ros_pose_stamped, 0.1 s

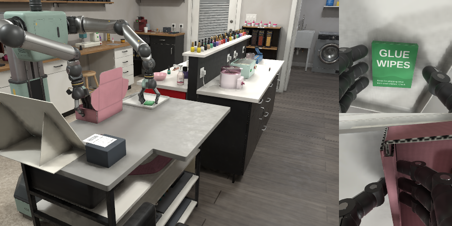R 489 -153 46, 17 0 -99, 0 100 0, 4, tips 0 -13 145, 23 9 147, 0 9 146, -23 9 146. L 661 239 24, 1 0 -100, 97 23 1, 68, tips 0 44 145, 23 -42 147, 0 -42 147, -23 -42 147. Base. Camera 1508 -1204 588, -41 84 -36, 90 44 1
right_pose: {position: {x: 0.4895, y: -0.1528, z: 0.0455}, orientation: {x: -0.002, y: 0.997, z: 0.001, w: 0.083}}
right_gripper: {position: 0.0037}
right_thumb: {thumb_x: 0.0000, thumb_y: -0.0129, thumb_z: 0.1448}
right_index: {index_x: 0.0230, index_y: 0.0087, index_z: 0.1468}
right_middle: {middle_x: 0.0000, middle_y: 0.0086, middle_z: 0.1458}
right_ring: {ring_x: -0.0230, ring_y: 0.0089, ring_z: 0.1461}
left_pose: {position: {x: 0.6608, y: 0.2391, z: 0.0241}, orientation: {x: 0.619, y: 0.786, z: 0.001, w: 0.004}}
left_gripper: {position: 0.0683}
left_thumb: {thumb_x: 0.0000, thumb_y: 0.0438, thumb_z: 0.1453}
left_index: {index_x: 0.0230, index_y: -0.0419, index_z: 0.1468}
left_middle: {middle_x: 0.0000, middle_y: -0.0423, middle_z: 0.1468}
left_ring: {ring_x: -0.0230, ring_y: -0.0422, ring_z: 0.1471}
base: {forward: 0.0000, left: 0.0000, turn_left: 0.000}

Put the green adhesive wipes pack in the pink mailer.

right_pose: {position: {x: 0.4895, y: -0.1527, z: 0.0456}, orientation: {x: -0.002, y: 0.997, z: 0.001, w: 0.083}}
right_gripper: {position: 0.0000}
right_thumb: {thumb_x: 0.0000, thumb_y: 0.0067, thumb_z: 0.1354}
right_index: {index_x: 0.0230, index_y: -0.0017, index_z: 0.1423}
right_middle: {middle_x: 0.0000, middle_y: -0.0055, middle_z: 0.1395}
right_ring: {ring_x: -0.0230, ring_y: 0.0005, ring_z: 0.1429}
left_pose: {position: {x: 0.6605, y: 0.2396, z: 0.0184}, orientation: {x: 0.619, y: 0.785, z: 0.002, w: 0.005}}
left_gripper: {position: 0.0688}
left_thumb: {thumb_x: 0.0000, thumb_y: 0.0435, thumb_z: 0.1453}
left_index: {index_x: 0.0230, index_y: -0.0416, index_z: 0.1468}
left_middle: {middle_x: 0.0000, middle_y: -0.0420, middle_z: 0.1469}
left_ring: {ring_x: -0.0230, ring_y: -0.0418, ring_z: 0.1471}
base: {forward: 0.0001, left: 0.0002, turn_left: 0.000}
